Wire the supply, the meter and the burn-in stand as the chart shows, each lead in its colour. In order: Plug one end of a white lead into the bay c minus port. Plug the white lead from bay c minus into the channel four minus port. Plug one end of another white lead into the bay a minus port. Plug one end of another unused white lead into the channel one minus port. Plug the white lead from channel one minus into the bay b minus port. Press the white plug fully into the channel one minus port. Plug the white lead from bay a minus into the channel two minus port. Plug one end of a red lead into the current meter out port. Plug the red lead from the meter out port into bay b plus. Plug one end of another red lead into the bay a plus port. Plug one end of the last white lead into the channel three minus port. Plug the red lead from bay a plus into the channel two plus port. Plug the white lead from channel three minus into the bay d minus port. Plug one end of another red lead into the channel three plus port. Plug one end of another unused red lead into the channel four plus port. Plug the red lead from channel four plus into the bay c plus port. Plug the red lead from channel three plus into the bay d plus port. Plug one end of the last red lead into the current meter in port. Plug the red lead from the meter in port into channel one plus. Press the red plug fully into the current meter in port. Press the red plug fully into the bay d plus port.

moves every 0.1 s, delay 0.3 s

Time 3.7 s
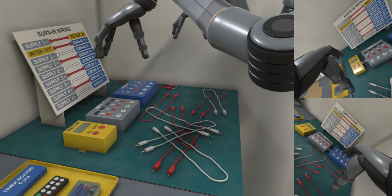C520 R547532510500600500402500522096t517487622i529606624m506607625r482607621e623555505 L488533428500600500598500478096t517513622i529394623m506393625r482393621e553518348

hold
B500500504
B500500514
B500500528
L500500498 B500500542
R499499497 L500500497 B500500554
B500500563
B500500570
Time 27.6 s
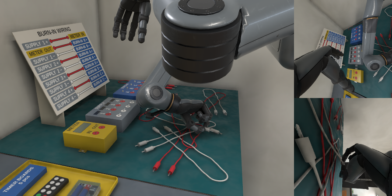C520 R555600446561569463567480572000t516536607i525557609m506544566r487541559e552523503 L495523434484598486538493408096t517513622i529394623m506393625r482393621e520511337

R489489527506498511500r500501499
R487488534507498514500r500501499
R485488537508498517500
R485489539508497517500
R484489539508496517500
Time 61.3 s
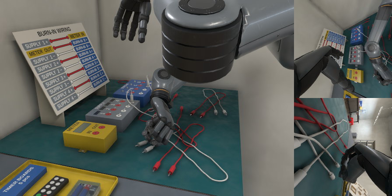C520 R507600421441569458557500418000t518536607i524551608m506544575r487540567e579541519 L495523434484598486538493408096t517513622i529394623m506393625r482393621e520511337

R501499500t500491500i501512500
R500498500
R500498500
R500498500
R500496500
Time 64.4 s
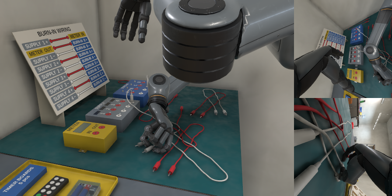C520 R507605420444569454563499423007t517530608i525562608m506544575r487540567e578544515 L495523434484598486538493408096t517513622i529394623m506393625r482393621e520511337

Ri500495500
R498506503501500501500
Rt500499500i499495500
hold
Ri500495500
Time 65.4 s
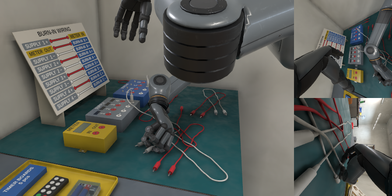C520 R508605420444569453563499423000t517532608i525555608m506544575r487540566e578544515 L495523434484598486538493408096t517513622i529394623m506393625r482393621e520511337

Rm500500497r500500497
Rm500500497r500500497
Rm500500497r500500497
hold
Rm500500497r500501497
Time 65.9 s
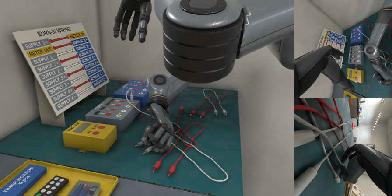C520 R508605420444569453563499423000t516534608i525555608m506544570r487540561e578544515 L495523434484598486538493408096t517513622i529394623m506393625r482393621e520511337

R498505503
R498501503m500500497
R498496503m500501498r500501499
R499490501
R500486499t503512494i499489494m500501499r500501499
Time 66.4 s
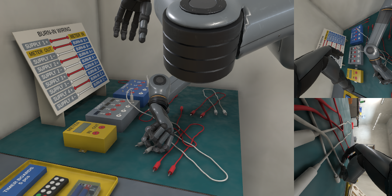C520 R507605420444569454563499423000t516534608i525555609m506544565r487541557e578544515 L495523434484598486538493408096t517513622i529394623m506393625r482393621e520511337

R501490499t503507496i500493496r500501499
hold
hold
hold
R501501498497500497500
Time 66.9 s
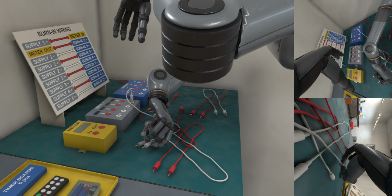C520 R507600420444569454563500423000t517533608i525555609m506545563r486543556e577542517 L495523434484598486538493408096t517513622i529394623m506393625r482393621e520511337

R503502495495500495500
R505504491493500492500
R507505490491500491500
R505507492493500493500
R503508496496500496500
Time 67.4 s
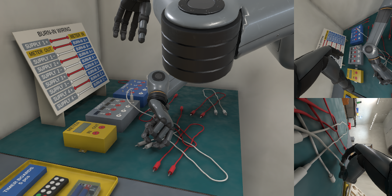C520 R509601418449570449563490423000t517533608i525555609m506545563r486543556e578544515 L495523434484598486538493408096t517513622i529394623m506393625r482393621e520511337

R501508498498500498500
R500509500
R500507500
R500508501t502509496i499492495r500500501
Rt503511495i499490494
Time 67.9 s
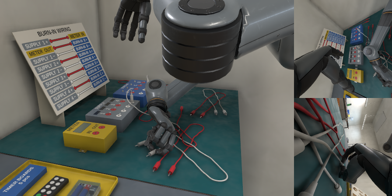C520 R510604415454569444562479424000t517533608i525555609m506545563r486543556e579548511 L495523434484598486538493408096t517513622i529394623m506393625r482393621e520511337

R500506501t504512495i499489494
R500503501t504514494i499488493
R500498501t505515493i499486492
R500491500t505516492i499485490
R500486500
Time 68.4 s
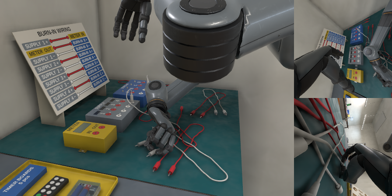C520 R510605415454569444562479424000t516534607i525555609m506545563r486543557e579548511 L495523434484598486538493408096t517513622i529394623m506393625r482393621e520511337

R500489500t503512494i499489493r500500499
Rt503507497i500493496
hold
hold
R500497501t502511495i499490494r500500501
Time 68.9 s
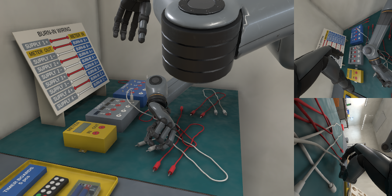C520 R510601416454569444562480424000t517534608i525555609m506545563r486543556e579546513 L495523434484598486538493408096t517513622i529394623m506393625r482393621e520511337

R500494502500500499500t502512494i499489493
R500491507501502496500t502513494i499488493
R499490512501504492500t503513494
R498489518502505488500
R498489522502506485500
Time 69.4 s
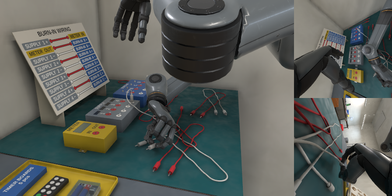C520 R510598417456571445560479423000t517533608i525555609m506545563r486543557e578545514 L495523434484598486538493408096t517513622i529394623m506393625r482393621e520511337

R497490526503508484500
R497491526503509484500
R497490526502509484500
R497490527502509484500
R497491527503509484500
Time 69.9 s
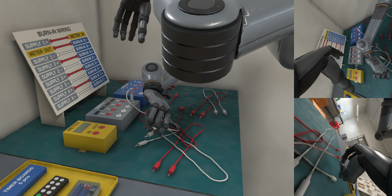C520 R509594429470584454543469415000t517533608i525555610m506545563r486543557e577538522 L495523434484598486538493408096t517513622i529394623m506393625r482393621e520511337

R497492527503509484500
R496491527502510485500
R497491527502511485500
R496491527502511485500
R496492528502511486500
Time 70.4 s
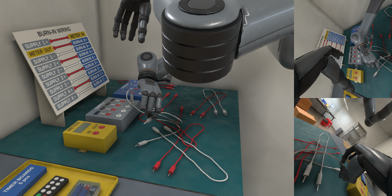C520 R508589445489592462517464408000t517533608i525555610m506545563r486543557e577530528 L495523434484598486538493408096t517513622i529394623m506393625r482393621e520511337

R496493528502512486500
R496493528502512486500
R496493528502513486500
R496494528502513486500
R496494528501513487500
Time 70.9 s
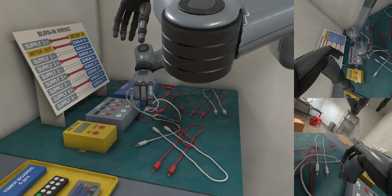C520 R506585460507594467486468406000t517533608i525555610m506545563r486543557e579523533 L495523434484598486538493408096t517513622i529394623m506393625r482393621e520511337

R495494528501513488500
R495495529501514488500
R495495529500514488500
R495496529500514488500
R495496529500514488500
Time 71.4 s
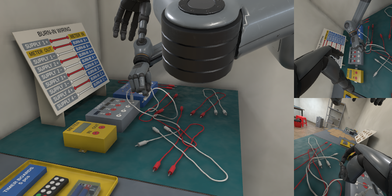C520 R504582475522592466456478413000t517533608i525555610m506545563r486543557e581518537 L495523434484598486538493408096t517513622i529394623m506393625r482393621e520511337

R495496529500515489500
R496496528499515489500
R496497530499515489500
R495497530499515490500
R495497530498516490500
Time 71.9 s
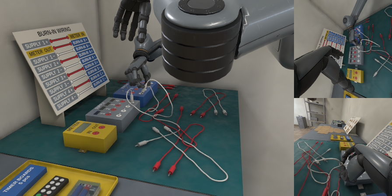C520 R502580491531586458431491429000t517533608i525555610m506545563r486543557e584514540 L495523434484598486538493408096t517513622i529394623m506393625r482393621e520511337

R496497529498516491500
R496498529498516491500
R496498530497516491500
R496500528497515492500
R497503524498513494500
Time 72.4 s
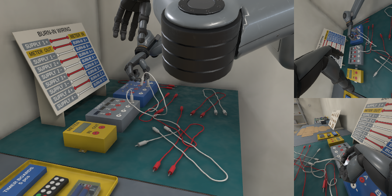C520 R499579507532578446412504453000t517533608i525555610m506545563r486543557e586512542 L495523434484598486538493408096t517513622i529394623m506393625r482393621e520511337

R497507518498510496500
R498509511499507497500
R499509505
R500507502
R500505500500500500500
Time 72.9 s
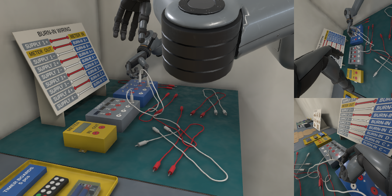C520 R497581518528572437405512472000t517533608i525555610m506545563r486543557e587513542 L495523434484598486538493408096t517513622i529394623m506393625r482393621e520511337

hold
hold
hold
hold
R501500500
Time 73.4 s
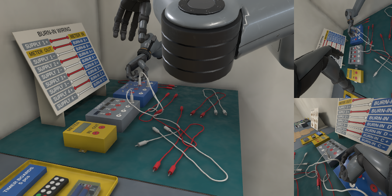C520 R497583518528572437405513473000t517533608i525555610m506545563r486543557e586514541 L495523434484598486538493408096t517513622i529394623m506393625r482393621e520511337

R501503499499500499500t503511495i499490493
R502506498498500499500t503510496
R502508497498500499500t502509496i499491494
R502508497t502509496i499492495
R502508498499500500500
R502507499t502508496
R501506499499500499500
